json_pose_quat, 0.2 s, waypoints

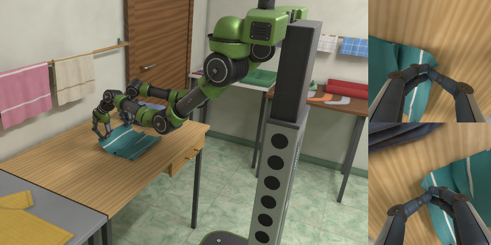R 746 -88 864, 0 0 -100, -98 20 0, 0, tips 0 -5 141, 12 6 144, -12 7 144. L 742 118 864, 0 0 -100, 98 20 0, 0, tips 0 6 141, 12 -8 144, -12 -9 145. Base. Camera -284 1256 1631, 41 -82 -41, -88 -47 5
{"right": {"position": [0.746, -0.088, 0.864], "rotation": [0.001, 0.634, -0.773, -0.002], "gripper": 0.000, "thumb": [0.000, -0.005, 0.141], "index": [0.012, 0.006, 0.144], "middle": [-0.012, 0.007, 0.144]}, "left": {"position": [0.742, 0.118, 0.864], "rotation": [0.002, -0.633, -0.774, 0.001], "gripper": 0.000, "thumb": [0.000, 0.006, 0.141], "index": [0.012, -0.008, 0.144], "middle": [-0.012, -0.009, 0.145]}, "base": [0.000, 0.000, 0.000]}

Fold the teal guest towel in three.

{"right": {"position": [0.740, -0.088, 0.885], "rotation": [-0.009, 0.634, -0.773, 0.006], "thumb": [0.000, 0.012, 0.132], "index": [0.012, -0.010, 0.136], "middle": [-0.012, -0.009, 0.137]}, "left": {"position": [0.737, 0.118, 0.886], "rotation": [-0.009, -0.633, -0.774, -0.008], "thumb": [0.000, -0.010, 0.132], "index": [0.012, 0.005, 0.137], "middle": [-0.012, 0.007, 0.137]}}
